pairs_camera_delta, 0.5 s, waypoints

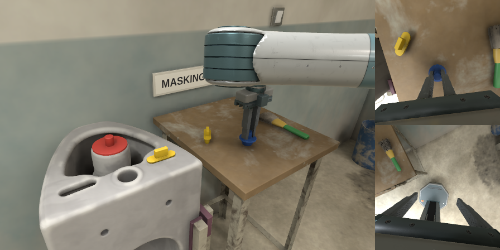R 758 -197 738, -2 88 47, 100 0 4, 128. L 214 32 869, -2 88 47, 83 -25 51, 22. Base. Camera 476, 2 -88 -47

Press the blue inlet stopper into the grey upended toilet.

R: position x=-1 y=+0 z=+0 rotation rx=+0.1 ry=+0.0 rz=+0.1 | L: position x=-47 y=-67 z=-84 rotation rx=+0.1 ry=+0.1 rz=+0.1 grip=-22 | base forward=+0 left=-1 turn_left=+0.0
